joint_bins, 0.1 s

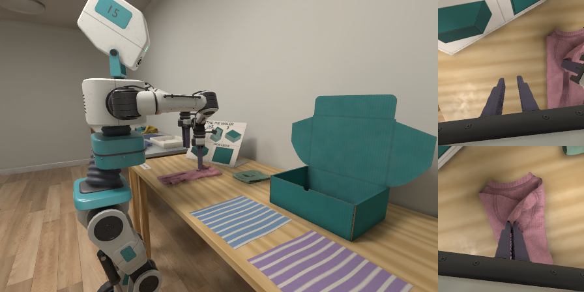R joints 91 1 -110 76 -84 71 97, 461 39 42, 0 0 -100, -40 -92 0, 3. L joints 111 43 -118 104 -78 74 57, 458 214 132, 0 0 -100, 3 -100 0, 28. Torso joints 371. Base. Camera -98 -1043 405, 52 83 -20, 84 -54 0

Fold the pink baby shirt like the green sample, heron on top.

128 129 129 129 128 129 117 0 128 128 128 128 128 128 128 56 128 128 128 128
